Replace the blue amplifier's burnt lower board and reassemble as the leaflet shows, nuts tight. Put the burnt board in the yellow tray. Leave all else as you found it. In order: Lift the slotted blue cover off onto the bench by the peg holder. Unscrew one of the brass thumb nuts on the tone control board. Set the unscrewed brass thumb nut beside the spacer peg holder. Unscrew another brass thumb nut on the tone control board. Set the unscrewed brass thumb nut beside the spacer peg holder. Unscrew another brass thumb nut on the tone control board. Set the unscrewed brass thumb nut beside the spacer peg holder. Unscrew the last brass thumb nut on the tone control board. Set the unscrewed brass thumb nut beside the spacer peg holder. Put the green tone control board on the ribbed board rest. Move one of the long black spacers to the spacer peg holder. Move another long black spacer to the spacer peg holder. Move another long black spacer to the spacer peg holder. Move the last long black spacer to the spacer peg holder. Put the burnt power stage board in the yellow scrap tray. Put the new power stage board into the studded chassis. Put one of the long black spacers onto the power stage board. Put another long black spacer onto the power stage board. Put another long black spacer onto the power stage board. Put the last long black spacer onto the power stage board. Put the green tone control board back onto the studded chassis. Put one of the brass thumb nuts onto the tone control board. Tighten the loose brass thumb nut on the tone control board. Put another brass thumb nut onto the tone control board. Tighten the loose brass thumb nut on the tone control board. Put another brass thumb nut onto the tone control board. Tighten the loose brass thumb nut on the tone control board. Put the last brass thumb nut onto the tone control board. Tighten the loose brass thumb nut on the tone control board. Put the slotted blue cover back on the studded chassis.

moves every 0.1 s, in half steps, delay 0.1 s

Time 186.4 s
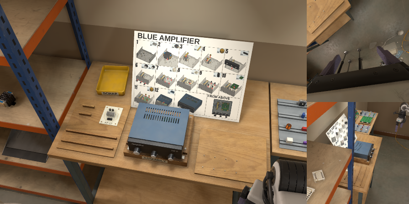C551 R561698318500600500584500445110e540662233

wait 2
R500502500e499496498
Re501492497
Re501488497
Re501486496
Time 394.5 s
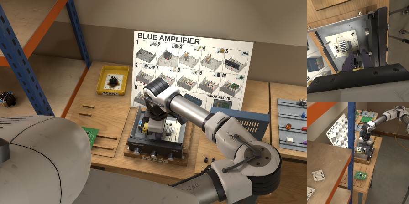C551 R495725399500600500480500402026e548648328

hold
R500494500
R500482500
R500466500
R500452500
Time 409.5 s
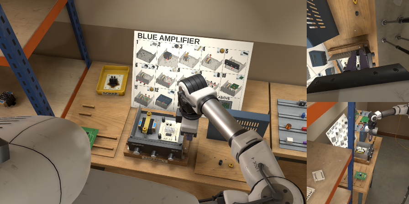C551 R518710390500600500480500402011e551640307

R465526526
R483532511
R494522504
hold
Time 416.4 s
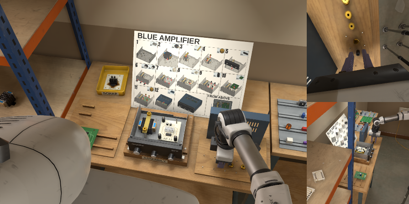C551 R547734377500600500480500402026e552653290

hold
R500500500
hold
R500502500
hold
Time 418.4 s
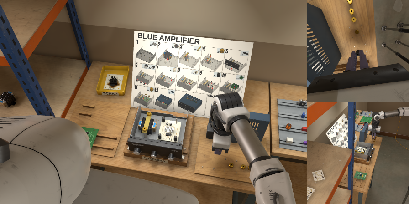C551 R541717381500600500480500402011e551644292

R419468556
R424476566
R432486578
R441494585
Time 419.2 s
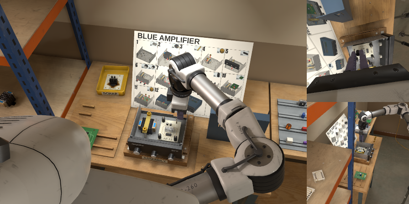C551 R513710410500600499480499402011e547641328

R493530514
R498520504
hold
R500500500
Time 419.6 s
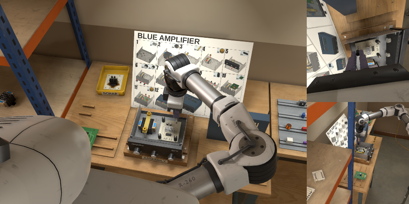C551 R511716414500600500480500402011e546644333

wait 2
R500502500
R500506498
R500510498
R502510500
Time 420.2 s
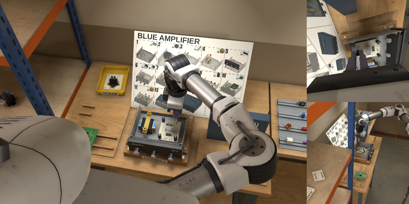C551 R511716414500600500480500402011e546644333

R500510500
R500510500
R500510500
R500510500
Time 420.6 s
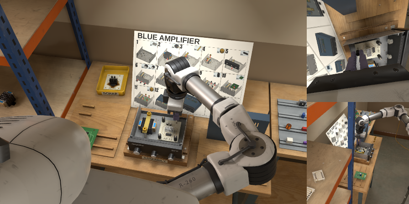C551 R511719414500600500480500402011e546645333

R500510500
R500510500
R500510500
R500510500
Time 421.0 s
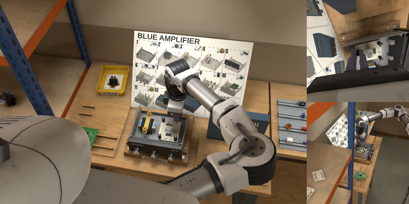C551 R511721414500600500480500402011e546646333

R500510500
R500510500
R500510500
R500510500
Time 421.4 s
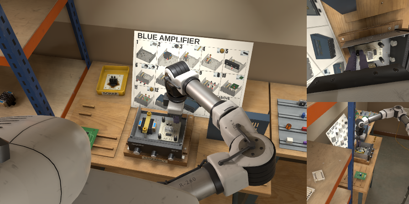C551 R511723414500600500480500402011e547647333

R500510500
R500508500
R500506500
hold
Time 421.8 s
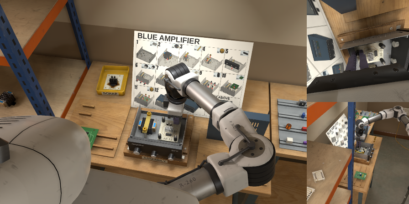C551 R511725414500600500480500402011e547648333

hold
R500500500
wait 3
R500500500500500500515
hold
hold
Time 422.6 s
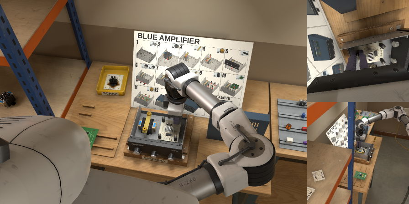C551 R511725414500600500480500402011e547648333

hold
hold
hold
R500496500
R500488500
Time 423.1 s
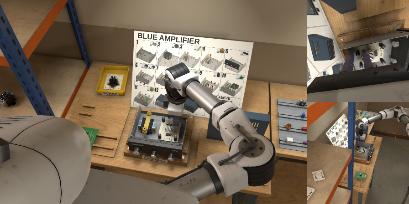C551 R511725414500600500480500402026e547648333

R500474500
R500456500
R496448500
R488454497
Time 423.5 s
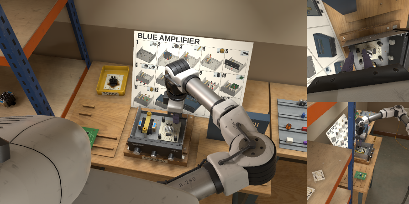C551 R511719414500600500480500402026e546645333

R472468496500500500540
R446482493500500500540
R422492490500500500540
R401498487500500500540
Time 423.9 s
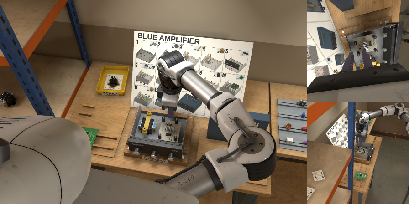C551 R504711413500600500480500402026e545641334

R391500486500500500540
R387500486498500502540
R387500484498500502540
R385500484500500500539
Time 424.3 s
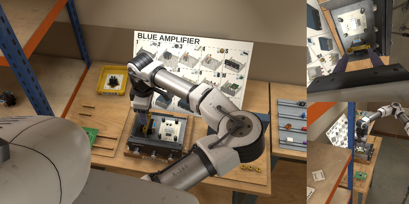C551 R484711411501600500480500402060e540638344

R385504484
R387512486
R391520486500500502500
R393528484
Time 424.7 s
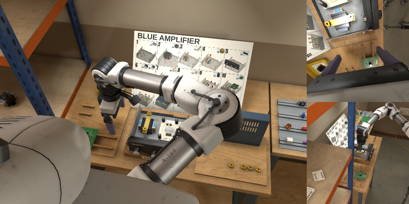C551 R459712408501600500480500402106e529637358

R399530486
R412526489
R430520490
R454514493
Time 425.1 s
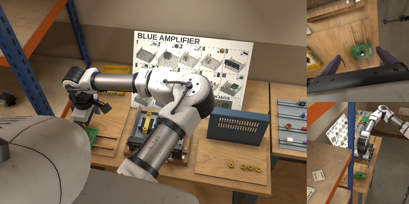C551 R437718405500600500480500402106e516639372

R474508497
hold
R496500500
R500500500
